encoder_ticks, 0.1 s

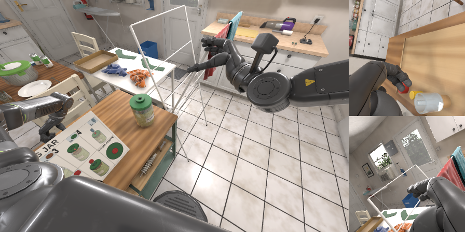R joints 135 25 -132 126 -10 -48 -155, 451 67 531, 25 93 -27, 93 -15 33, 96, tips 15 -12 123, 21 106 124, 4 106 125, -13 107 122, -28 104 102. L joints 56 78 -90 59 73 -94 104, 192 695 115, -36 -28 -89, 62 -78 0, 52, tips 15 -13 124, 24 -80 125, 6 -81 125, -10 -41 66, -21 -39 60. Torso joints 396. Base. Camera 64 26 703, 61 19 -77, 29 -96 0
3589,2327,546,3479,1934,1502,283,96,15,-12,123,21,106,124,4,106,125,-13,107,122,-28,104,102,2690,2937,1029,2720,2881,976,3231,52,15,-13,124,24,-80,125,6,-81,125,-10,-41,66,-21,-39,60,396,0,0,2048

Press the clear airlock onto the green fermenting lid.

3589,2327,546,3479,1934,1502,283,96,15,-12,123,21,106,124,4,106,125,-13,107,122,-28,104,102,2651,2911,1023,2692,2895,1018,3240,49,15,-16,124,24,-77,125,6,-78,125,-10,-41,66,-21,-39,60,396,0,0,2048
